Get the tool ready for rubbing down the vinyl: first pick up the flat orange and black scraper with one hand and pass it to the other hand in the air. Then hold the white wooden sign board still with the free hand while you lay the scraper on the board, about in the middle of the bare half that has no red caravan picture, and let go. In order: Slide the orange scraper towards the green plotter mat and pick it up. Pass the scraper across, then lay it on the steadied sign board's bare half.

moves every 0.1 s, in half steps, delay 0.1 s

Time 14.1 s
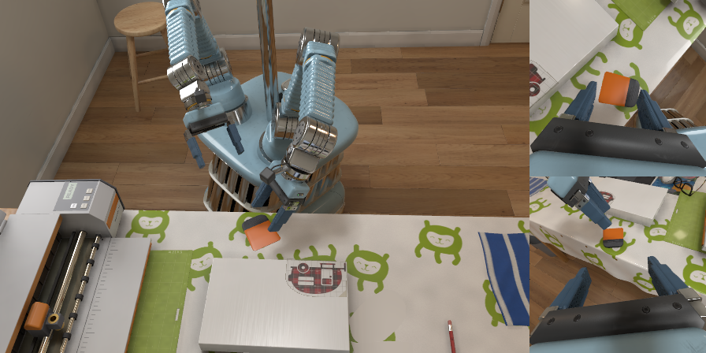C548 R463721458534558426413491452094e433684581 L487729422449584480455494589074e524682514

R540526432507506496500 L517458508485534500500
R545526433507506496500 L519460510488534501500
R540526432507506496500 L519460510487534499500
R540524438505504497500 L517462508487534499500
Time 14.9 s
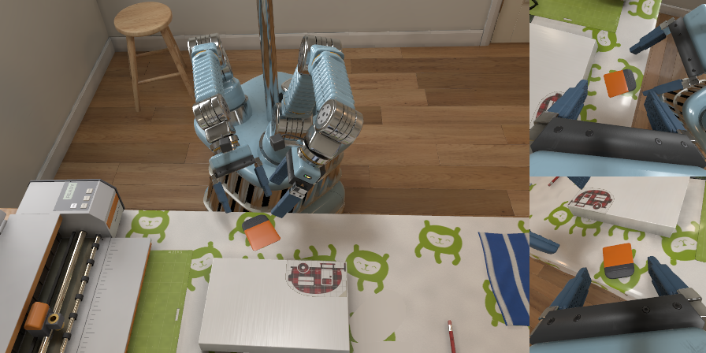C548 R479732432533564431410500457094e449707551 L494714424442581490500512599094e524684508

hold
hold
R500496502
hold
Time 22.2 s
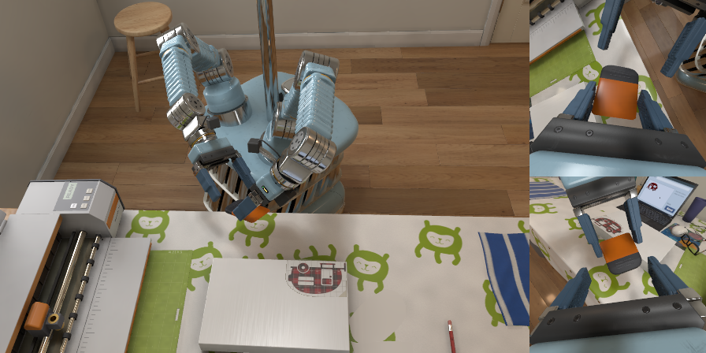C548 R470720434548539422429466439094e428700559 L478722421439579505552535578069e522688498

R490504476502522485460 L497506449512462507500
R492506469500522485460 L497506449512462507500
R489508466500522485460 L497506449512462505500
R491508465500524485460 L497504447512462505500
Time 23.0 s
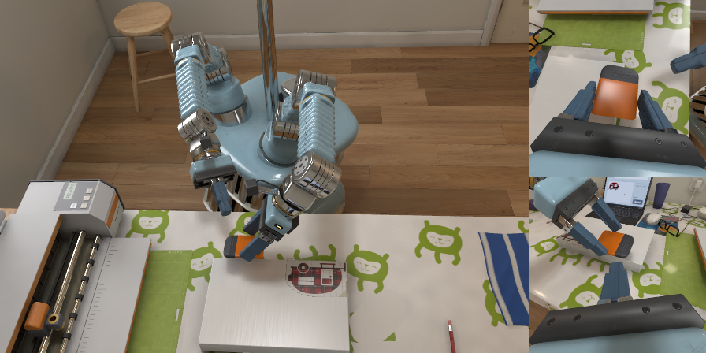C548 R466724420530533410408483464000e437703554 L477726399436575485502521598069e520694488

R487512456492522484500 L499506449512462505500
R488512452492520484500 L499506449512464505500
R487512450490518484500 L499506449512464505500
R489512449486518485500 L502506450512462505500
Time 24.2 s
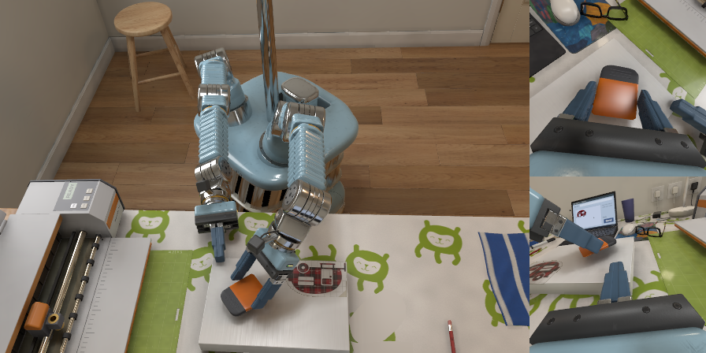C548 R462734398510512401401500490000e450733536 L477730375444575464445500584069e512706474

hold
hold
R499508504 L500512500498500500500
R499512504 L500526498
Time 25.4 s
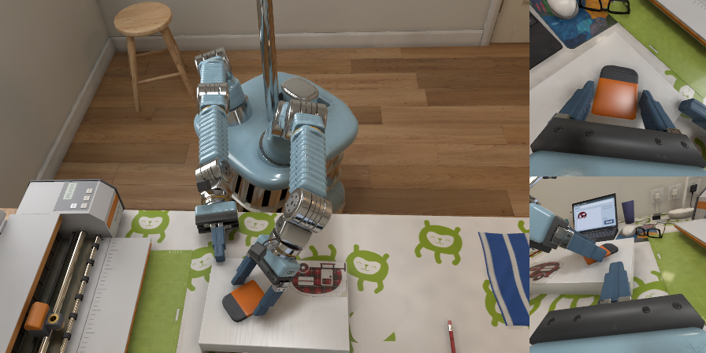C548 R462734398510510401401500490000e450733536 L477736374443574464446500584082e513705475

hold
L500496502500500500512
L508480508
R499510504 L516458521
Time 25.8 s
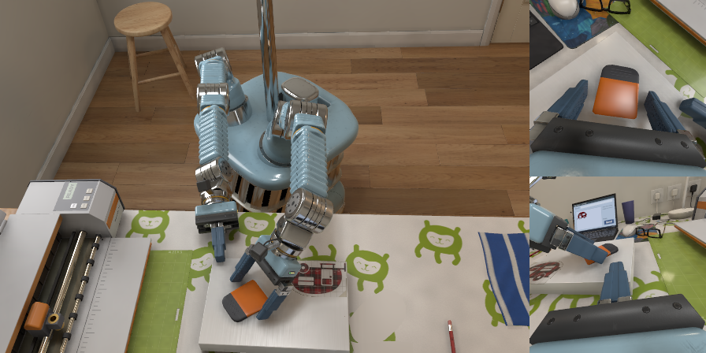C548 R462734398510510401401500490000e450733536 L478736374443574464446500584094e513705475

R497490511 L529434540
R495468522506500500500 L533424558
R493448551511500501500 L534422568
R494442582517500502540 L530426569
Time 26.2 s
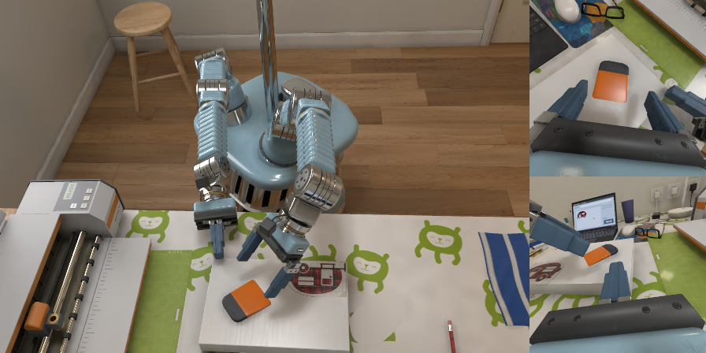C548 R461730401510514402401500490000e450725540 L484722384443574463446500584094e517697484

R494448599523500502540 L525442556
R491456593523500502540 L516460539
R490466573519500501540 L509480518500500500500
R493478551515498500540 L502492508
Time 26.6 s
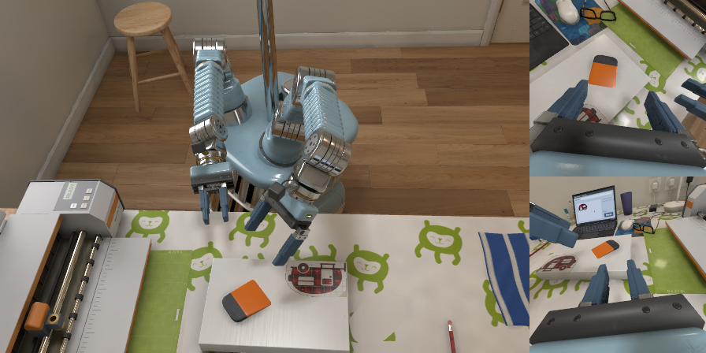C548 R460722417510526404401500490039e450706552 L487714392443574464446500584094e519692490

R497490528509500502540
R499494511504500501533
hold
hold
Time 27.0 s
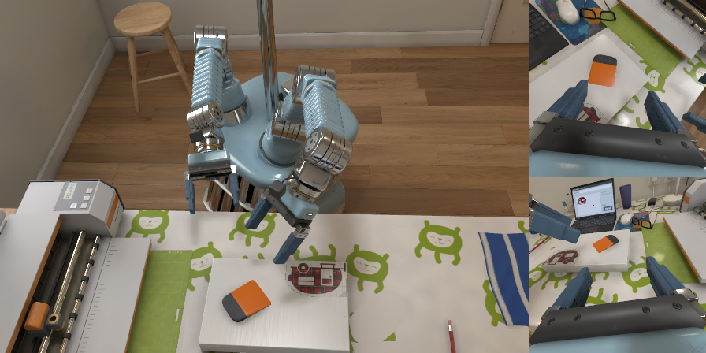C548 R460720422510531406401501489094e451700558 L488714392443574463446500584094e519692491

hold
hold
hold
hold
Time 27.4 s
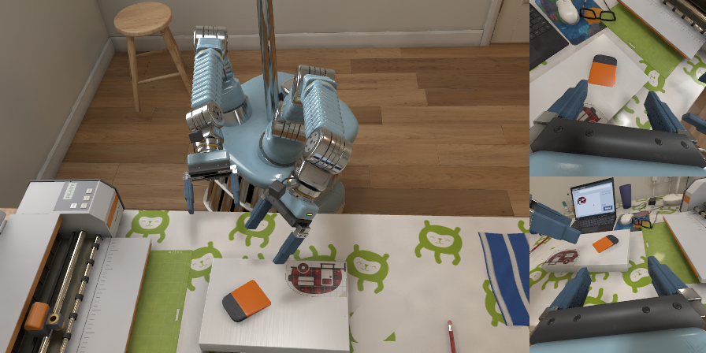C548 R460720422510531406401501489094e451700558 L487714392443574463446500584094e519692491

hold
hold
hold
hold
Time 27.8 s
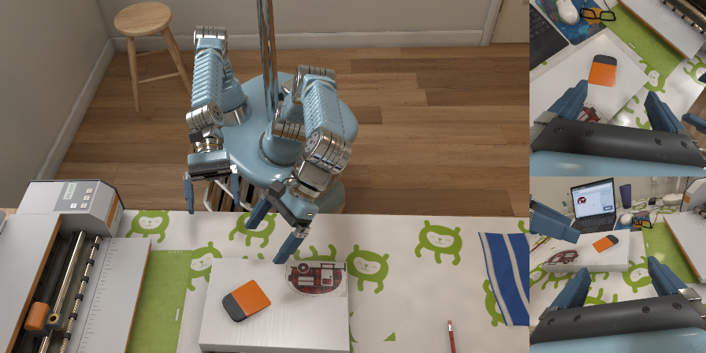C548 R460720422510531406401501489094e451700558 L487714392443574463446500584094e519692491

done
